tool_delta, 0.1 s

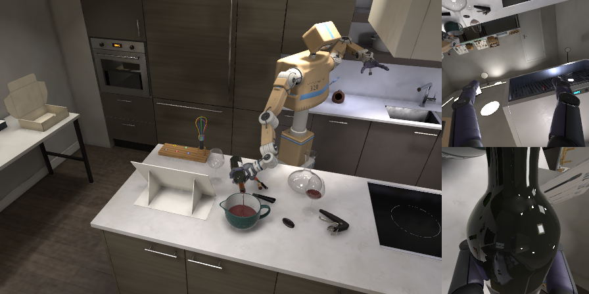R 79 1057 1346, -82 56 4, -56 -83 4, 16, tips 0 -22 144, 0 11 139. L 997 630 1943, -19 7 -98, 96 -20 -20, 126, tips 0 75 146, 0 -74 147. Base. Camera 1190, 1 53 85, 100 -2 0

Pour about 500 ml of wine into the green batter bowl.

R507498501499508514485t500534484i500469484 L500500500500500500500
